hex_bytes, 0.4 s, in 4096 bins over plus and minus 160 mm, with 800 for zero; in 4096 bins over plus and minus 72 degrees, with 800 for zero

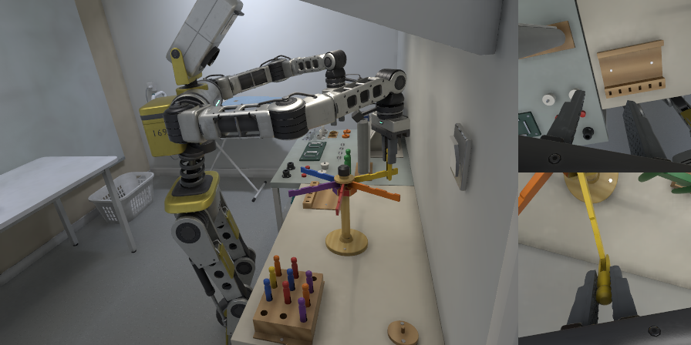R 312 378 851, 1 100 0, -20 1 98, 14. L 240 345 1170, 1 100 0, -68 0 -73, 45. Base. Camera 628, -5 40 91, 99 13 0

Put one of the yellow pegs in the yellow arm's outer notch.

80580593B8018047FFFFF800800800800800800981800800800
